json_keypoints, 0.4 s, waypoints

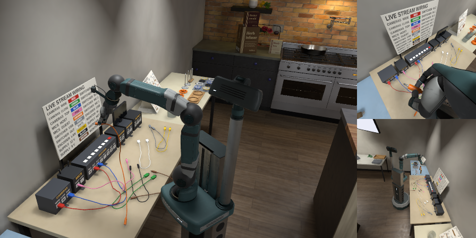R 345 -303 1350, 58 23 -78, -41 -75 -52, 1, tips 17 35 106, 19 55 107, 6 46 62. Base. Camera 752 862 2043, -53 -70 -48, -81 58 3
{"arm": {"points": [275.4, -329.9, 1444.5, 348.8, -294.9, 1355.7, 340.3, -310.3, 1345.0], "thumb": [17.5, 34.7, 105.7], "index": [18.8, 54.9, 107.2], "middle": [6.5, 45.6, 62.2]}, "base": [0.0, 0.0, 0.000]}

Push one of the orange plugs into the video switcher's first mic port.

{"arm": {"points": [183.3, -380.5, 1333.2, 261.8, -362.4, 1243.7, 249.9, -374.5, 1233.1], "thumb": [19.4, 47.4, 99.0], "index": [21.7, 41.9, 98.5], "middle": [6.5, 45.6, 62.1]}, "base": [0.2, 0.0, 0.000]}
